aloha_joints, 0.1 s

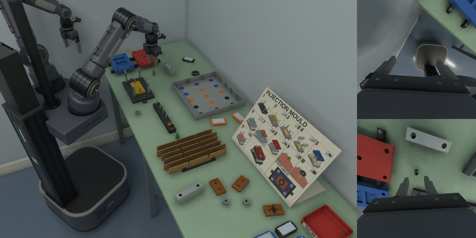R joints -9 51 -4 73 -19 59 23, 581 -154 86, 1 0 -100, -11 -99 0, 40. L joints 11 4 10 124 -26 54 14, 331 260 160, 0 0 -100, 0 -100 0, 110. Torso joints 503. Base. Camera -581 -1229 1058, 59 45 -67, 60 -80 0
[0.198, 0.077, 0.167, 2.171, -0.455, 0.935, 0.249, 1.00, -0.163, 0.894, -0.076, 1.276, -0.335, 1.032, 0.402, 0.37, 0.503, 0.000, 0.000, 0.000]

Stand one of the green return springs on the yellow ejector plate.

[0.198, 0.077, 0.167, 2.171, -0.455, 0.936, 0.250, 1.00, -0.159, 0.907, -0.077, 1.282, -0.336, 1.012, 0.404, 0.37, 0.503, 0.000, 0.000, 0.000]
